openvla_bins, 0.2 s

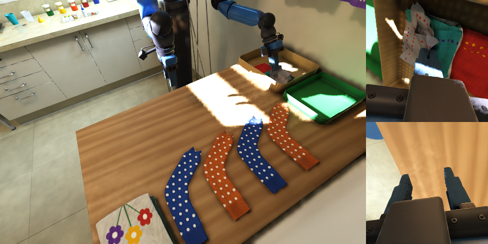R -54 -184 741, 9 64 77, 41 68 -61, 54. L 475 -278 882, 34 89 29, -33 -17 93, 2. Base. Camera 601, -8 -63 -77

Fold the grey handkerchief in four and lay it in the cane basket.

128 128 128 128 128 128 146 127 129 131 128 128 128 11 128 128 128
